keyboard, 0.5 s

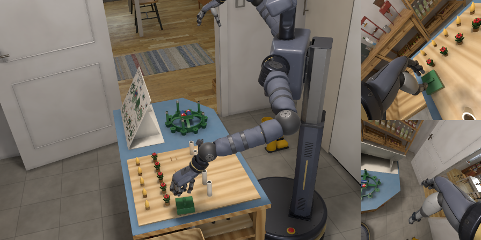R 104 680 2013, 0 100 0, -93 0 36, 96, tips 15 -12 123, 21 106 124, 4 106 125, -13 107 122, -28 104 102. L -69 1060 1125, 0 100 0, 99 0 10, 27, tips 15 -26 124, 23 -67 125, 6 -68 125, -10 -41 66, -21 -39 60. Base. Camera 1161, -4 54 84, 100 8 0

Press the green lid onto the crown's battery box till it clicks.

L> f24 s1
